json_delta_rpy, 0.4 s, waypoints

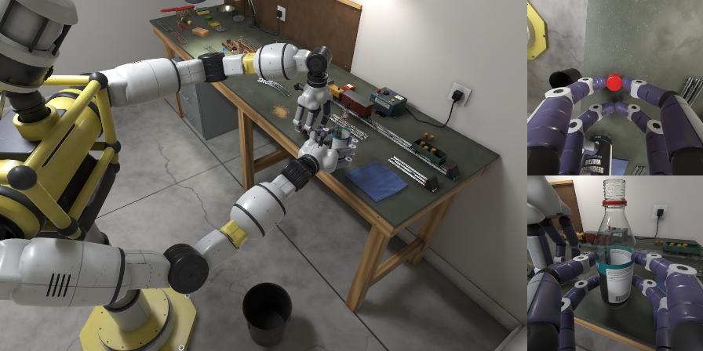R 959 400 978, 56 81 -17, 82 -57 0, 65, tips 29 -45 234, 29 46 234, -29 47 234, -29 -46 234. L 862 557 919, 0 0 -100, 67 74 0, 27, tips 29 25 234, 29 -28 234, -29 -10 228, -29 10 228. Camera 699 -719 1858, -3 72 -70, 100 4 -1

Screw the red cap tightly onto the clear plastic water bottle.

{"right": {"position": {"x": 0.5, "y": -1.0, "z": 11.1}, "rotation": {"roll": 0.5, "pitch": -3.8, "yaw": 0.0}, "grip": 0.25, "thumb": {"thumb_x": 0.0, "thumb_y": 23.6, "thumb_z": -7.5}, "index": {"index_x": 0.0, "index_y": -35.4, "index_z": -10.5}, "middle": {"middle_x": 0.0, "middle_y": -37.7, "middle_z": -12.1}, "ring": {"ring_x": 0.0, "ring_y": 36.0, "ring_z": -11.0}}, "left": {"position": {"x": 4.3, "y": 3.2, "z": 94.9}, "rotation": {"roll": -0.3, "pitch": -2.6, "yaw": 15.2}, "grip": 0.06, "thumb": {"thumb_x": -0.2, "thumb_y": -27.4, "thumb_z": -11.7}, "index": {"index_x": 0.0, "index_y": 37.8, "index_z": -16.8}, "middle": {"middle_x": 0.0, "middle_y": 18.3, "middle_z": -8.7}, "ring": {"ring_x": 0.0, "ring_y": -18.1, "ring_z": -8.3}}}
